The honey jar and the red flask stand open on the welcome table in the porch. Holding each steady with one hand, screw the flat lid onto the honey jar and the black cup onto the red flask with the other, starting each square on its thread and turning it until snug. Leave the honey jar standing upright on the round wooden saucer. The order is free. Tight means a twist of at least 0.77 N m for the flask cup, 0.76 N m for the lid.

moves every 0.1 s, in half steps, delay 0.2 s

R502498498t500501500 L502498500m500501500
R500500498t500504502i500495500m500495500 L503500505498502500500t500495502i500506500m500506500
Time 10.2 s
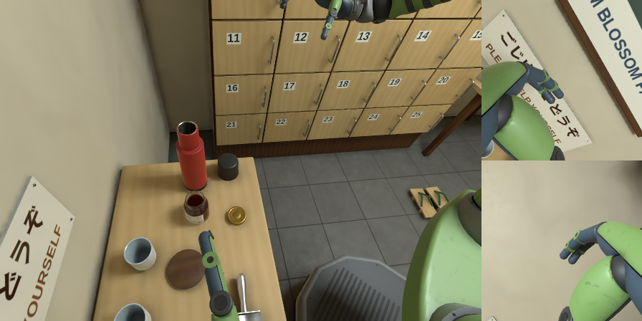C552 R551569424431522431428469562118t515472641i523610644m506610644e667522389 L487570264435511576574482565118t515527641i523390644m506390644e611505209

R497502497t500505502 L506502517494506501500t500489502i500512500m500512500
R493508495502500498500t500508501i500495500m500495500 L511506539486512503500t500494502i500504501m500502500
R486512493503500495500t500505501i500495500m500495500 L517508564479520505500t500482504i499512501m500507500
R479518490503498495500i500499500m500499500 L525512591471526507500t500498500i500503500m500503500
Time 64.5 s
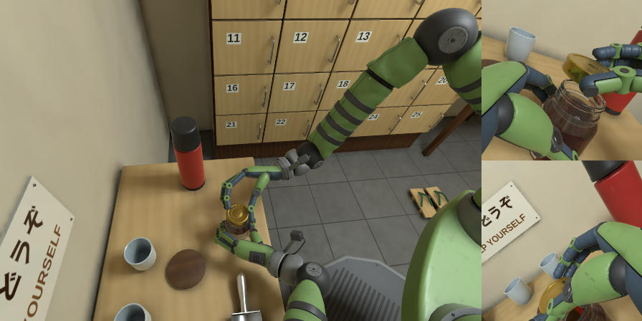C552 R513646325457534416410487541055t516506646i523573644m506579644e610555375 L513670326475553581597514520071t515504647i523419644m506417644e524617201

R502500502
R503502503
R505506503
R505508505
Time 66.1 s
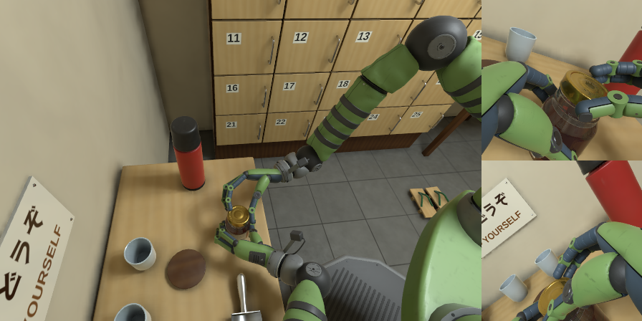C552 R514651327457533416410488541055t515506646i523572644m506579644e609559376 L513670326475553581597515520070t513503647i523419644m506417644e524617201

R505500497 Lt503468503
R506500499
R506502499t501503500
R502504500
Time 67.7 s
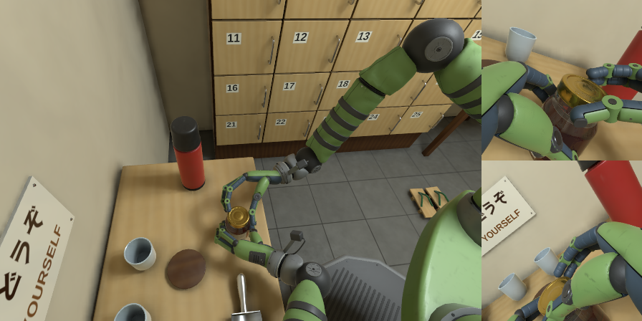C552 R514653326457533416410488541060t516503646i523575644m507581644e608560376 L513670326475553581597514520069t515502647i523419644m506417644e524617201

Rt500494499m500503500
hold
hold
hold
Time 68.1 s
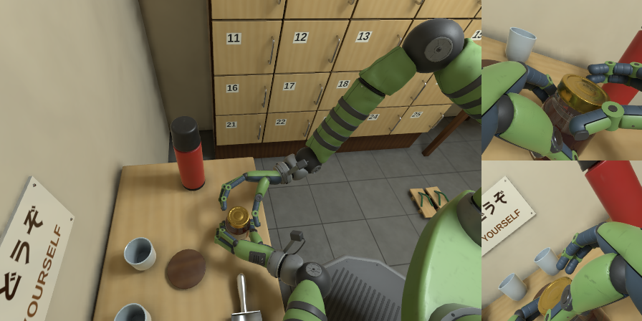C552 R514653326457533416410488541082t515492643i523589644m507590644e608560376 L513670326475553581597515520069t515502647i523419644m506417644e524617201

R502492502502498502500t500501500
R502484502507492503500
R500472502513484505500
R498466500520476508500
R496466501527468512500 Lt501470502
R494470499532460515500
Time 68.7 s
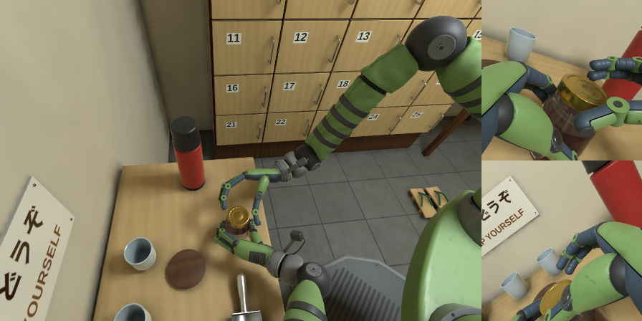C552 R514651326459535416409486539082t515492644i523589644m507589644e609558376 L513670326475553581597515520069t515502647i523419644m506417644e524617201

R494478499537454518500
R494484499541452519500
R493486497541450519500
R495488497543450519500
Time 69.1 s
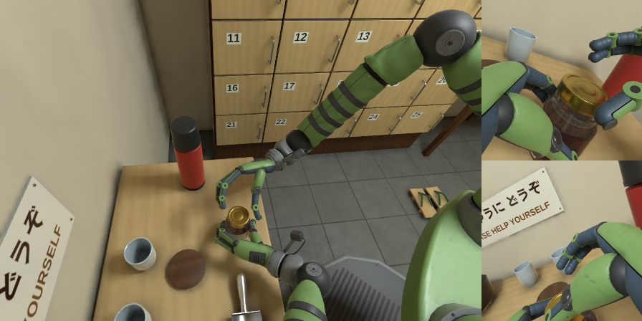C552 R513647326473546416405475517081t515493644i523589644m507589644e609555374 L513670326475553581597515520072t514504646i523419644m506417644e524617201

R495488495541448519500
R495488495543448519500
R494490493543448519500
R496494493543450519500
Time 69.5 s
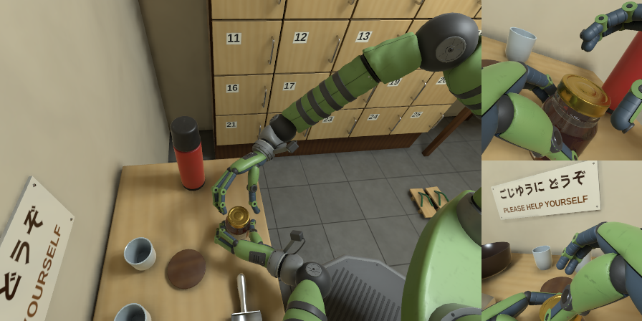C552 R513646326493567426410464476081t515493644i523589644m507589644e607555369 L513670326475553581597515520072t514505646i523419644m506417644e524617201

R498498492541450519500
R498498492541450519500
R498500492541448519500e476512442
R500500492543448519500
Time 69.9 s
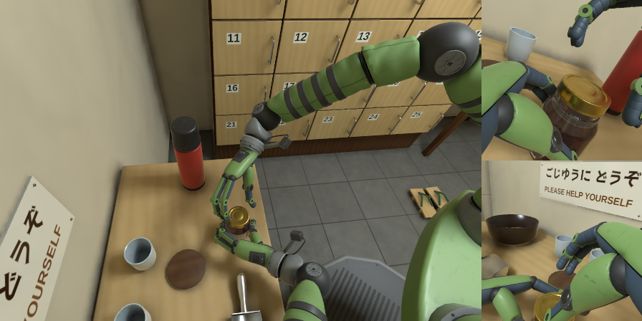C552 R512646326504584446427465441081t515493644i523589644m507589644e603556361 L513670326475553581597515520072t514505646i523419644m506417644e524617201

R500500490543448519500
R502502489543450519500
R502506491539454518500
R503512493534460515500 Lt503466504i498525495
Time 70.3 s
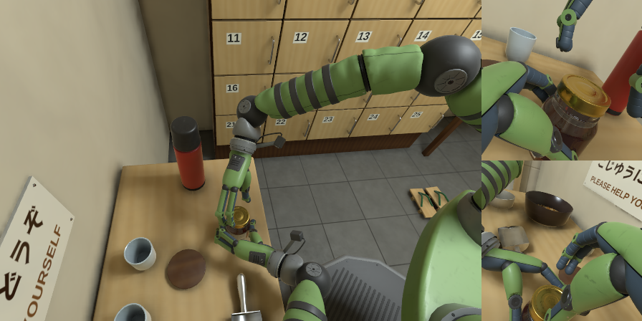C552 R512647326507595471454477414081t515493644i523589644m507589644e599557351 L513670326475553581597515520072t514505646i523419644m506417644e524617201

R503520495527468510500
R503526497518476508500
R503526497512484506500
R504524499507490505500t500502500i500497500m500497499
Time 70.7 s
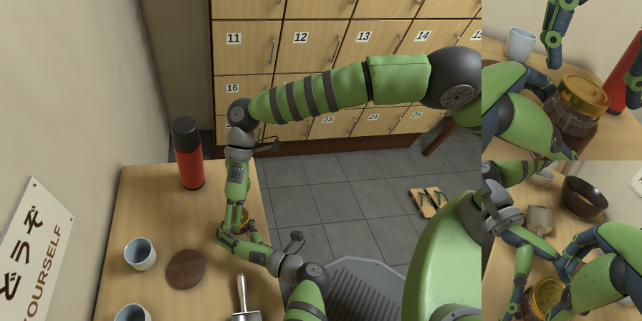C552 R511649326503600493478494403081t515493644i523589644m507589644e598558343 L513670326475553581597515520069t515502647i523418644m506417644e524617201

R504514499t500508501i500492500m500491499
Rt500512502i500488500m500488500
Rt499512502i500488500m500488500
R502498500t499499500i500497500
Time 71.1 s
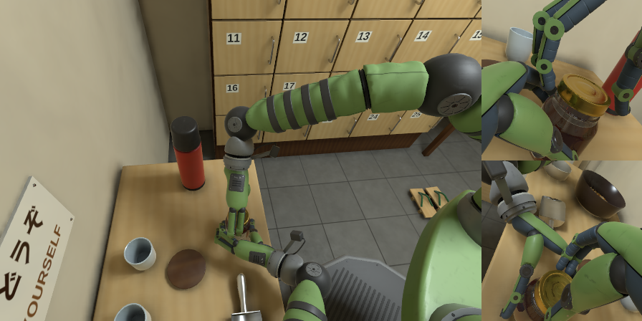C552 R512653326500600499486499401074t515496644i523585644m507585643e597560341 L513670326475553581597515520068t515501648i523418644m506417644e524617201

Rt500513502i499492498m499497498
Rt501530503i499483496m499493497
Rt502543502i498477494m500489496
Ri498476494m500488497 Lt500471502i498526494m500515496
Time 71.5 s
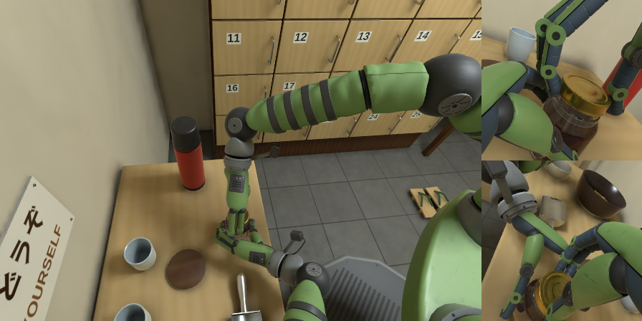C552 R511653326500600499486499401064t515500645i523579644m506578644e597560341 L513670326475553581597515520068t515501648i523418644m506417644e524617201

R502504500t502540501i498474493m500485496
R502506500
R502506500500500500500i497473493
hold
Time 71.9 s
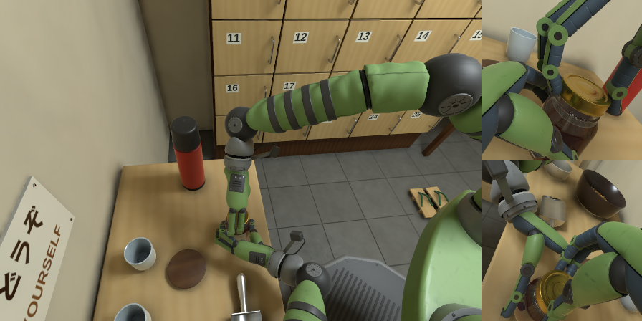C552 R512653326500600500486500401059t515506646i523579644m506579644e597559341 L513670326475553581597514521069t515501648i523418644m506417644e524617201

hold
R502506502
Re499506515
Re503506532
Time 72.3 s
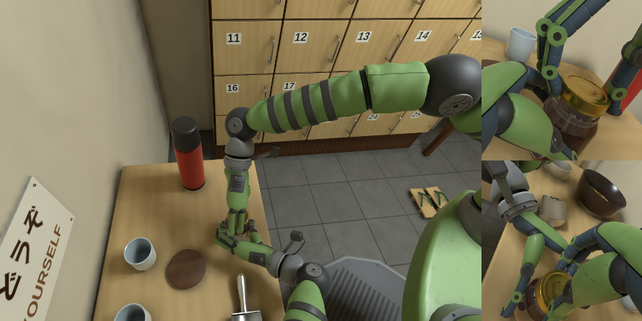C552 R512653326500600500486500401058t515506646i523579644m506579644e597560341 L513670326475553581597514521069t514501648i523418644m506417644e524617201

Re503510547
Re504512552
Re504516552
Re504518552
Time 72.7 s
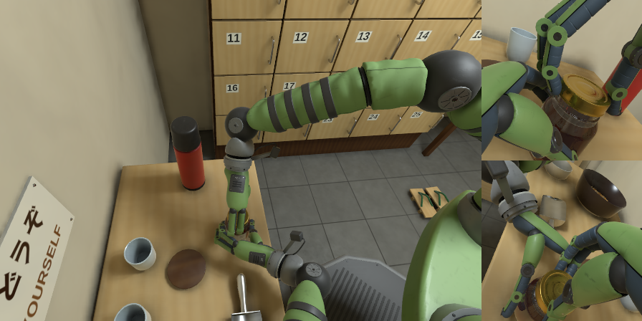C552 R512653326500600500486500401058t515506646i523579644m506579644e597560345 L513670326475553581597514521069t514501648i523418644m506417644e524617201

Re504520552
Re503524551
Re503526551
Re503530549
